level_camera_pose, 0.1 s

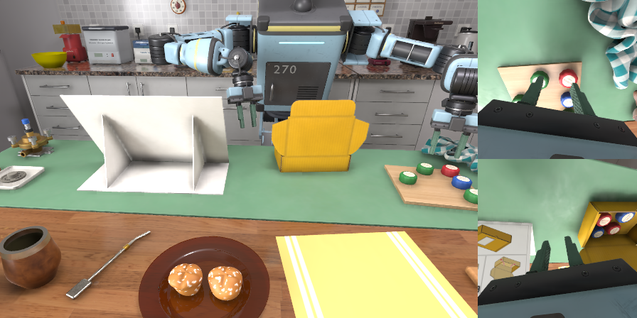R 30 315 901, 12 92 -37, 96 -1 28, 30. L 620 363 779, -3 100 -6, 88 0 -48, 53. Base. Camera 442, 0 44 90, 100 0 0
R507579475512592463596499528030 L655591445497600494588500452053 B500500500

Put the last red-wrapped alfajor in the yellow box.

L662591441498600495588499452053
